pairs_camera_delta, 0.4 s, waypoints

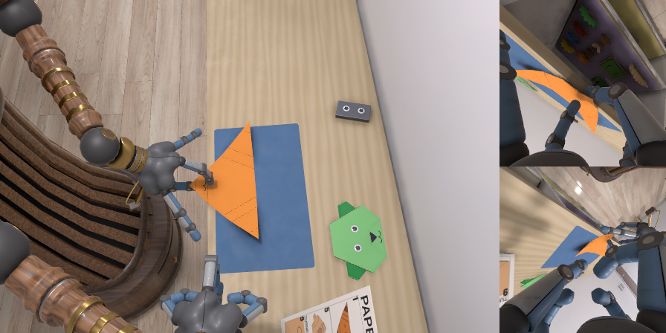R -64 244 948, 8 -29 95, -2 -96 -29, 15, tips 0 0 179, 34 0 132, 0 34 132, -34 0 132. L -120 43 1193, 72 31 62, -69 37 62, 20, tips 0 20 179, 146 0 158, 0 -20 179, -146 0 157. Base. Camera 1077, -6 -47 -88

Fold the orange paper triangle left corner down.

R: position x=+0 y=+0 z=+0 rotation rx=+0.0 ry=+0.1 rz=+0.1 grip=+2 thumb thumb_x=+0 thumb_y=+0 thumb_z=+0 index index_x=+0 index_y=+0 index_z=+0 middle middle_x=+0 middle_y=+0 middle_z=+0 ring ring_x=+1 ring_y=+0 ring_z=+0 | L: position x=-32 y=-31 z=+14 rotation rx=-0.1 ry=+0.0 rz=+0.1 grip=-1 thumb thumb_x=+0 thumb_y=-1 thumb_z=+0 index index_x=+0 index_y=+0 index_z=+0 middle middle_x=+0 middle_y=+1 middle_z=+0 ring ring_x=+0 ring_y=+0 ring_z=+0
